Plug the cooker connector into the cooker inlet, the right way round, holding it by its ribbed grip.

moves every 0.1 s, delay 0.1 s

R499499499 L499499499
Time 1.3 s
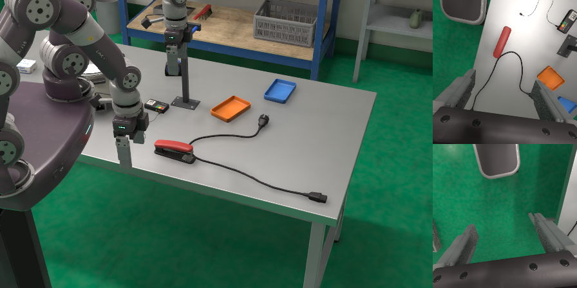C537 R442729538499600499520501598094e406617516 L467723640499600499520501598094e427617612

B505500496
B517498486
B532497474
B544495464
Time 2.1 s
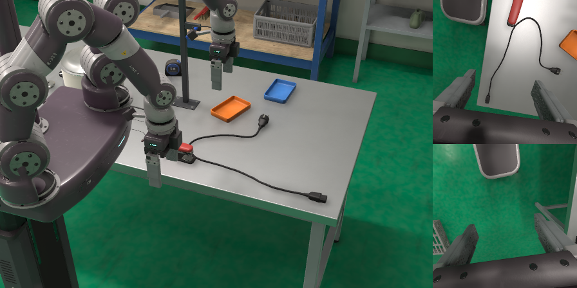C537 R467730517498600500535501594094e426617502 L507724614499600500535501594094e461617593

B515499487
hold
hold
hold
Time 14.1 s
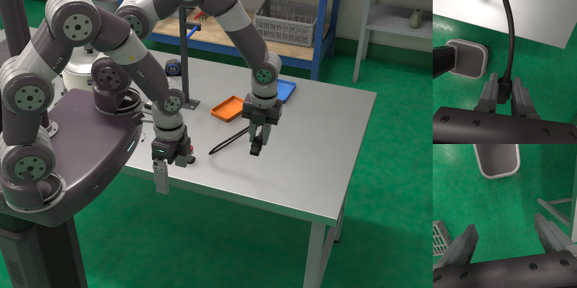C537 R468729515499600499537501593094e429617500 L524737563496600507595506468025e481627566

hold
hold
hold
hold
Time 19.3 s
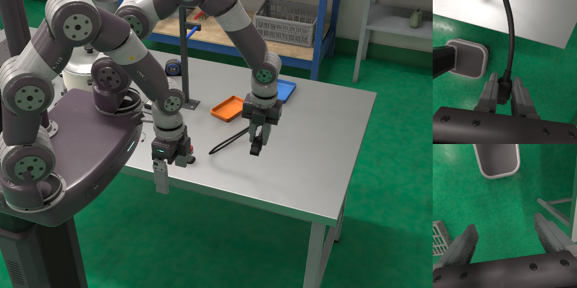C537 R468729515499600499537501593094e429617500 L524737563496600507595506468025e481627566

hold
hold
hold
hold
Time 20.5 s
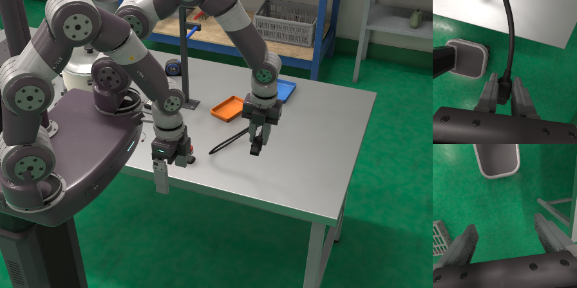C537 R468729515499600499537501593094e429617500 L524737563496600507595506468025e481627566

hold
B499500500
B493501499
B484503498
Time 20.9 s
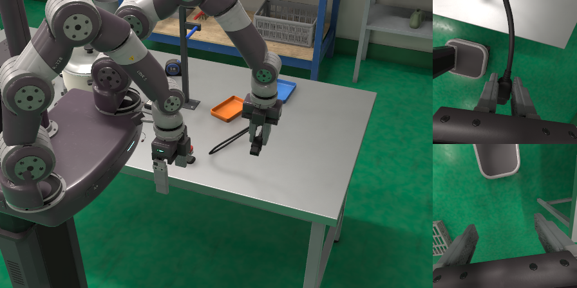C537 R468730515499600499537501593094e428617500 L523737563496600507595506468025e480627566

B475505498
B466506497
L496498502500500500500 B457508496
B449509495
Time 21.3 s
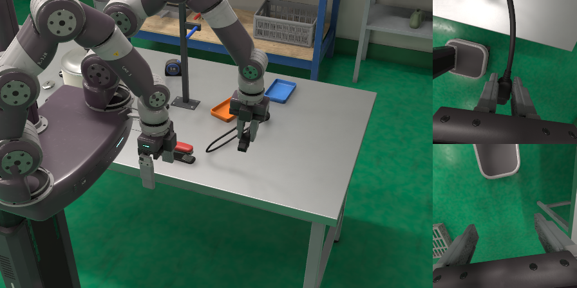C537 R455729522499600499538501593094e415617507 L511737569496600507594507468025e469627573

B444510494
B439511494
B435513494
B431513494
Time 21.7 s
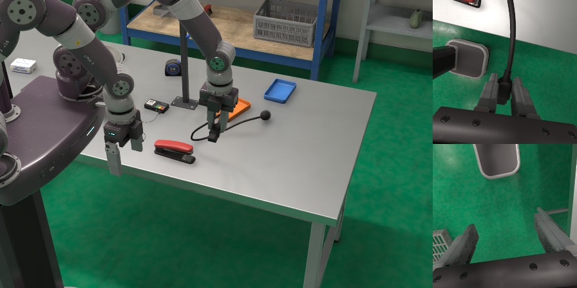C537 R433729535499600499539501592094e393617521 L490737581495600507594507466025e448627586

B430513493
B430513493
B430513493
B434512494
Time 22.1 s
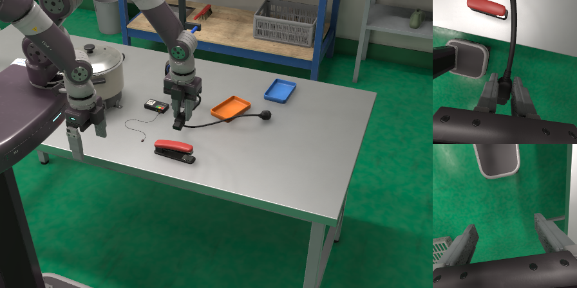C537 R408729551499600499541501591094e368617537 L465737596496600507593507464025e424627601

B438511494
B443511494
B449510495
B457508496
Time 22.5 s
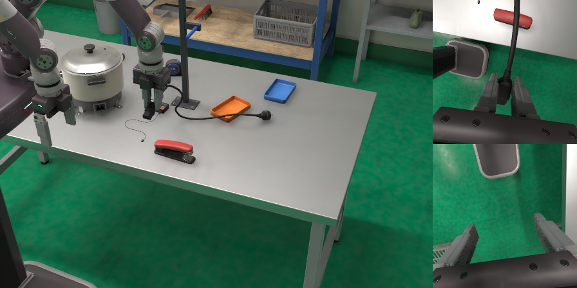C537 R387729564499600499543501590094e347617551 L445737608496600507592506462025e404627614

B465506497
B473505497
B483503498
B492501499
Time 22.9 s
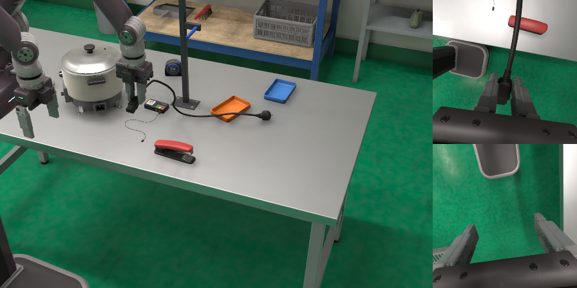C537 R377729571499600499544501590094e337617558 L435737615496600507592506462025e394627620

hold
hold
hold
hold
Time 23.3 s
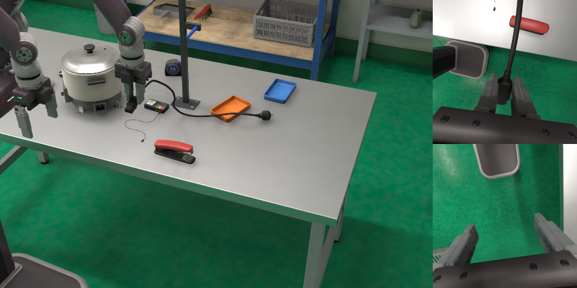C537 R377729571499600499544501590094e336617558 L436737614496600507592507462025e394627620

hold
hold
hold
hold
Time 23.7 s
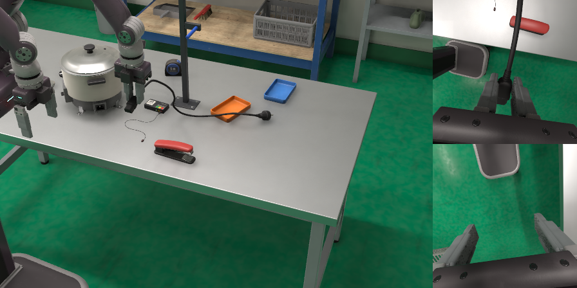C537 R377729571499600499544501590094e336617558 L436737614496600507592507462025e394627620

hold
hold
hold
hold
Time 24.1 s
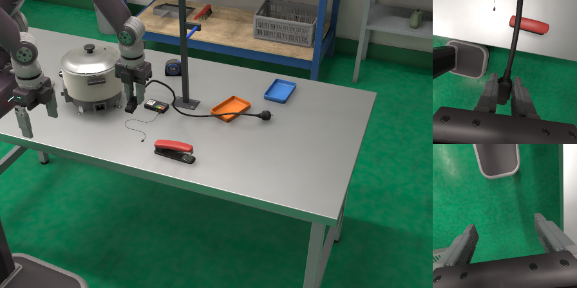C537 R377729571499600499544501590094e336617558 L436737614496600507592507462025e394627620

hold
hold
hold
hold
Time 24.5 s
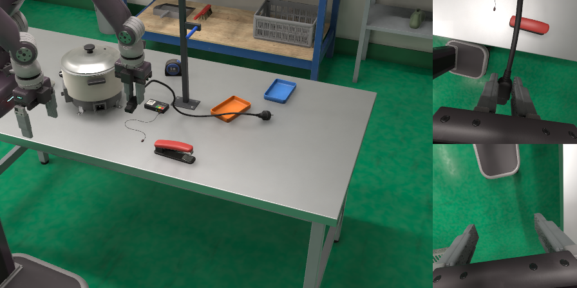C537 R377729571499600499544501590094e336617558 L436737614496600507592507462025e394627620

hold
hold
hold
hold
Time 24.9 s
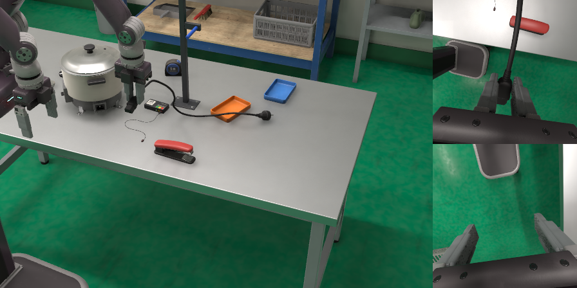C537 R377729571499600499544501590094e336617558 L436737614496600507592507462025e394627620

hold
hold
hold
hold
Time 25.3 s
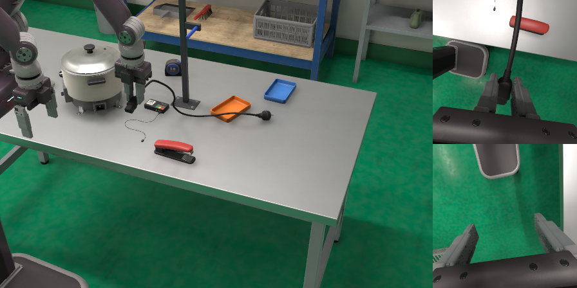C537 R377729571499600499544501590094e336617558 L436737614496600507592507462025e394627620

hold
hold
hold
hold
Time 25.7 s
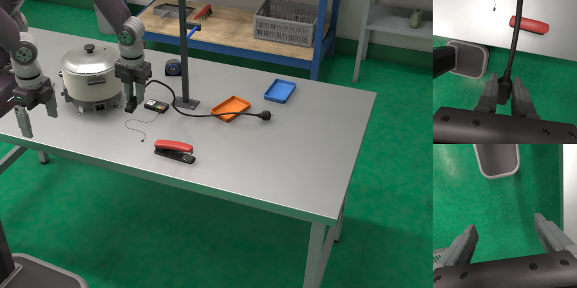C537 R377729571499600499544501590094e336617558 L436737614496600507592507462025e394627620

hold
hold
hold
hold
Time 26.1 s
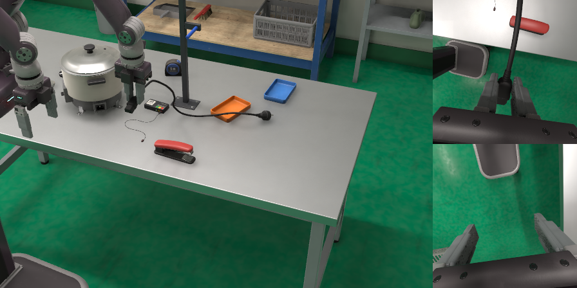C537 R377729571499600499544501590094e336617558 L436737614496600507592507462025e394627620

hold
hold
hold
hold
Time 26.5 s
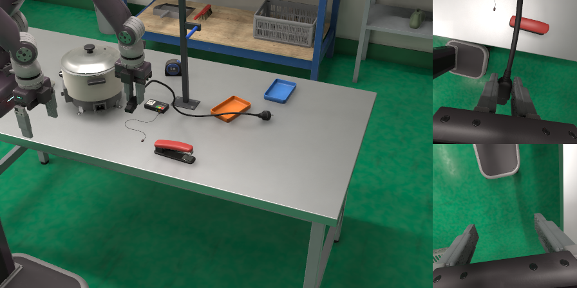C537 R377729571499600499544501590094e336617558 L436737614496600507592507462025e394627620

hold
hold
hold
hold
